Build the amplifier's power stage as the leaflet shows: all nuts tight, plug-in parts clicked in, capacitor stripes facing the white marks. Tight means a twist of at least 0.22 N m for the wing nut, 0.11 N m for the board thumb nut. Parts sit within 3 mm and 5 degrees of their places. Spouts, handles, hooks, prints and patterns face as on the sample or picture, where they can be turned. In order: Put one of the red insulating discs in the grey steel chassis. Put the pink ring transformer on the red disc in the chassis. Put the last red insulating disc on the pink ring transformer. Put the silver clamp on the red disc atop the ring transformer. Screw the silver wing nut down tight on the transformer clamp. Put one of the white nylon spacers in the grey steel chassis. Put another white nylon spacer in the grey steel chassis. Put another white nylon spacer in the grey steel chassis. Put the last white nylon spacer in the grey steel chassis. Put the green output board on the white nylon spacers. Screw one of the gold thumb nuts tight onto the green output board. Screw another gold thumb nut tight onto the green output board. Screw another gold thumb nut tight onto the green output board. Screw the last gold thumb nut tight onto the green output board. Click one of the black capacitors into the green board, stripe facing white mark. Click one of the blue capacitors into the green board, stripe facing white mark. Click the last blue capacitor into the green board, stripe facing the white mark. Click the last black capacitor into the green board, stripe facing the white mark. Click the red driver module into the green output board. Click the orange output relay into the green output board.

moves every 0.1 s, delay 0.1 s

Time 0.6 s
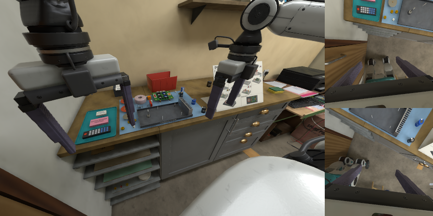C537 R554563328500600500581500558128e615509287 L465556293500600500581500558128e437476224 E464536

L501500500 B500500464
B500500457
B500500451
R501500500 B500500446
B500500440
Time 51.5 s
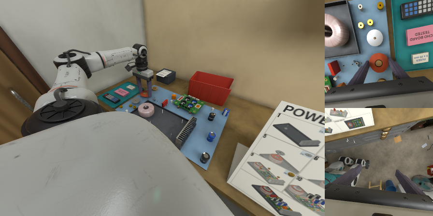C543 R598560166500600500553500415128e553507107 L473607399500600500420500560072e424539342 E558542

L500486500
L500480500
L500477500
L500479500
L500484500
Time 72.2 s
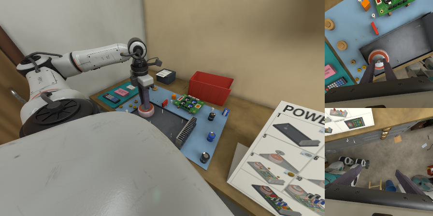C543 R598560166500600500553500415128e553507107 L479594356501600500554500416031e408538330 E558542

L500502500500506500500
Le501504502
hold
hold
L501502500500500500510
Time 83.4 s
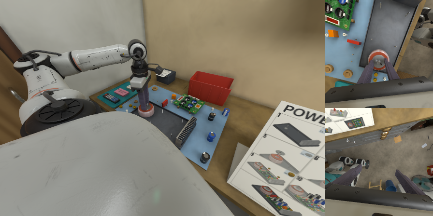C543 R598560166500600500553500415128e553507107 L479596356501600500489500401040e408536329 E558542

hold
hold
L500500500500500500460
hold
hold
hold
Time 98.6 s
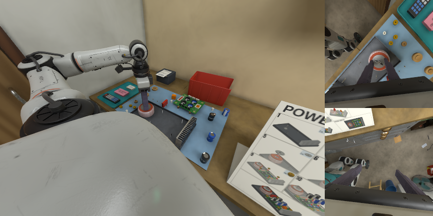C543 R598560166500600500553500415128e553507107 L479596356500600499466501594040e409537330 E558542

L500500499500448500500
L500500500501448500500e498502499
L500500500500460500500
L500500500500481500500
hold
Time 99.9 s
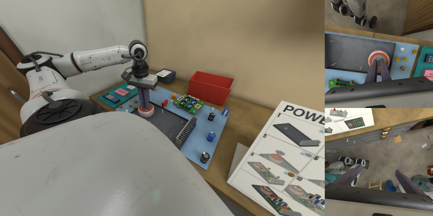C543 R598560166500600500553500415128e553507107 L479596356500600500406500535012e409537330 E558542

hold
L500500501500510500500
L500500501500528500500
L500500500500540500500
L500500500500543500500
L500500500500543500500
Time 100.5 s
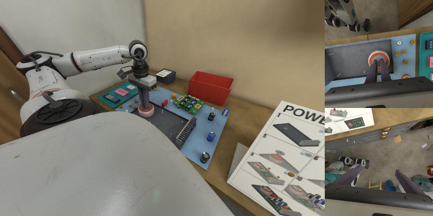C543 R598560166500600500553500415128e553507107 L479596356500600500425500566012e409537330 E558542

L500500500500543500500e500504501
L500500500500539500500
L501500500500532500500
L501500500500524500500
L500500500500515500500
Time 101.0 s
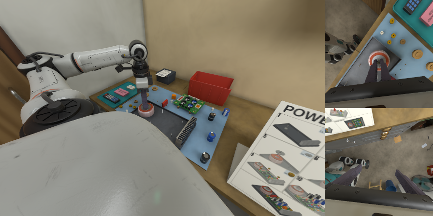C543 R598560166500600500553500415128e553507107 L479596356500600500489500599012e409538330 E558542

L500500500500508500500
hold
hold
L501500500500518500500
L501500500500536500500
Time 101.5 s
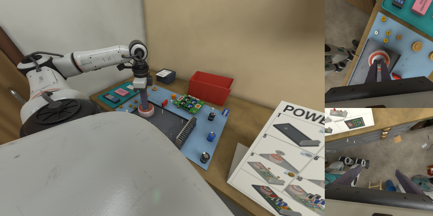C543 R598560166500600500553500415128e553507107 L479596356500600500504500600012e409537330 E558542

L501500500500543500500
L500500500500543500500e500504501
L500500500500543500500
L500500499500542500500
L500500499500536500500
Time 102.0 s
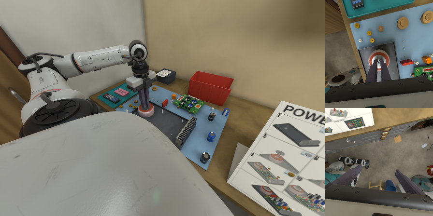C543 R598560166500600500553500415128e553507107 L479596356500600500572500569012e409538330 E558542

L500500499500529500500
L500500499500519500500
L500500499500511500500
hold
hold
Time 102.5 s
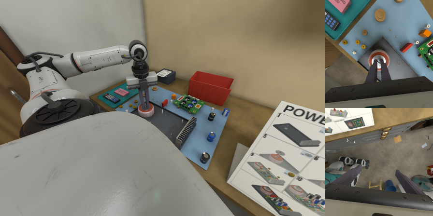C543 R598560166500600500553500415128e553507107 L479596356500600501596500529012e409538330 E558542

L500500499500518500500
L500500499500537500500
L500500499500543500500e499503500
L500500499500543500500
L500500499500543500500
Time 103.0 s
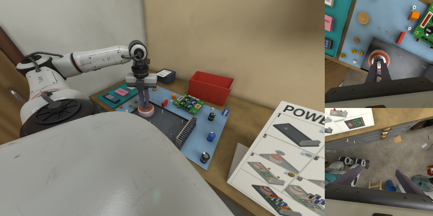C543 R598560166500600500553500415128e553507107 L479596356500600501599500484012e408538330 E558542

L500500499500542500500
L499500499500536501500
L499499499500528501500
L499499499500519500500
L499499499500511500500
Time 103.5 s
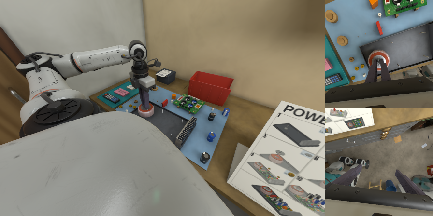C543 R598560166500600500553500415128e553507107 L479596356500600501568500427012e408538330 E558542

hold
hold
L499499499500500501528
Le501504502
hold
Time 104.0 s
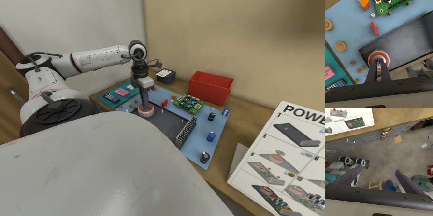C543 R598560166500600500553500415128e553507107 L479596356501600501556500417012e408537330 E558542

hold
L500500500
hold
L500500501500496500500
L499500500500479500500
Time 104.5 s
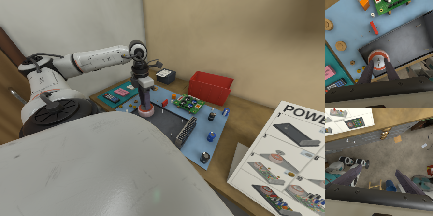C543 R598560166500600500553500415128e553507107 L479596356500600501556501417040e409538330 E558542

L500500500500460500500
L500500500500451500500
L500500500500450499500
L500500500500450499500e501502501
L500500500500449500500
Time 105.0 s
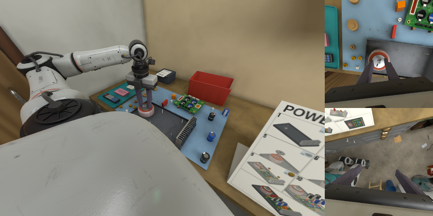C543 R598560166500600500553500415128e553507107 L479596356500600501593501464040e408537330 E558542

L500500500500449500500
L500500500500450500500
L500500500500450500500
L500500500500450500500e500502501
L500500500500450499500
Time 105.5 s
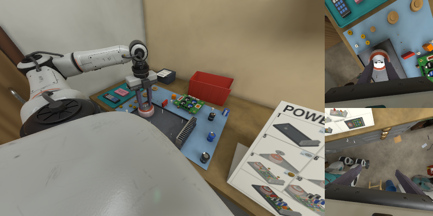C543 R598560166500600500553500415128e553507107 L479596356499600500577500563040e409537330 E558542

L500500500500450499500
L500500500500449500500
L500500500500449500500e501501501
L500500500500450500500
L500500500500454500500
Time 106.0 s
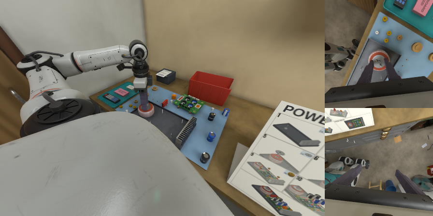C543 R598560166500600500553500415128e553507107 L479596356500600500502500600040e409537330 E558542

L500500500500471500500
hold
hold
L500500500500500500460
hold
hold
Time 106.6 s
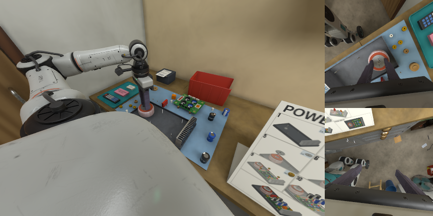C543 R598560166500600500553500415128e553507107 L479596356500600500450500587040e409537330 E558542

hold
hold
hold
L500500500500503500500
L500500500500518500500
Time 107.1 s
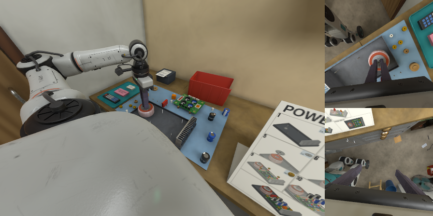C543 R598560166500600500553500415128e553507107 L479596356500600500450500587012e409537330 E558542

L500500500500535500500
L500500500500542500500e499502500
L500500500500543500500
L500500500500543500500
L500500500500542500500
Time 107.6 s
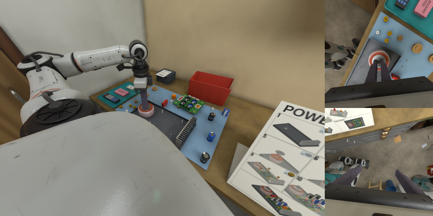C543 R598560166500600500553500415128e553507107 L479596356500600500508500600012e409537330 E558542

L500500500500536500500e500504501
L500500500500528500500
L500500500500519500500
L500500500500511500500
L500500500500505500500
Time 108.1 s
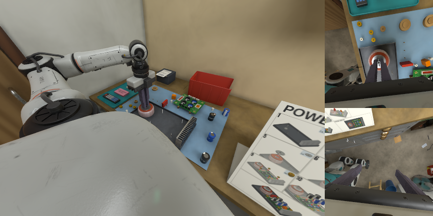C543 R598560166500600500553500415128e553507107 L479596356500600500563500578012e409538330 E558542

hold
hold
L500500500500518500500
L500500500500537500500
L500500500500543500500
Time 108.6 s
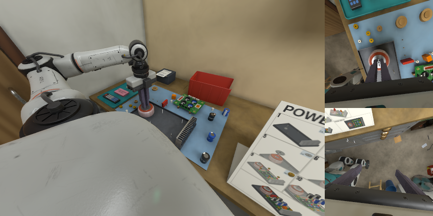C543 R598560166500600500553500415128e553507107 L479596356500600500574500567012e409538330 E558542

L500500500500543500500
L500500500500543500500e499502500
L500500500500542500500
L500500500500536500500
L500500500500528500500
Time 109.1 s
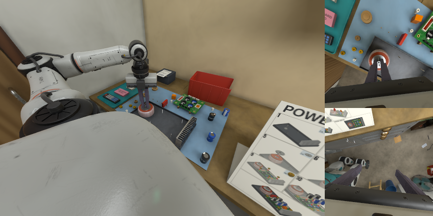C543 R598560166500600500553500415128e553507107 L479596356500600500600500492012e409538330 E558542

L500500500500519500500
L500500500500511500500
L500500500500505500500
hold
hold
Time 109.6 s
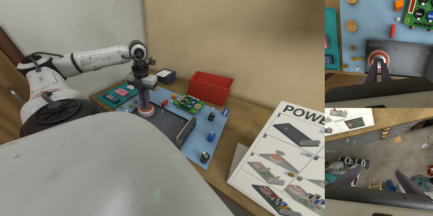C543 R598560166500600500553500415128e553507107 L479596356500600500592500461012e409538330 E558542

L500500500500522500500e500503501
L500500500500543500500
L500500500500541500500
L500500500500530500500
L500500500500520500500
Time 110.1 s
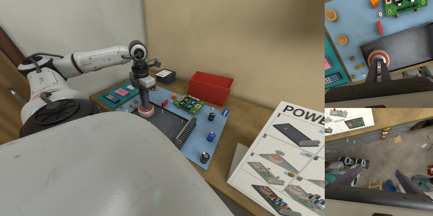C543 R598560166500600500553500415128e553507107 L479596356500600500565500424012e409538330 E558542

L500500500500511500500
L500500500500505500500
hold
hold
L500500500500500500528
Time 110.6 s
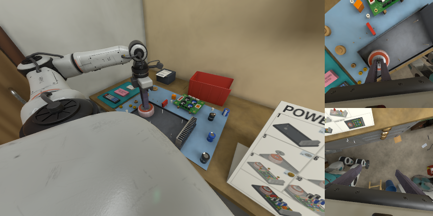C543 R598560166500600500553500415128e553507107 L479596356500600500548500412012e409538330 E558542

hold
hold
hold
hold
hold
L500500500500496500500
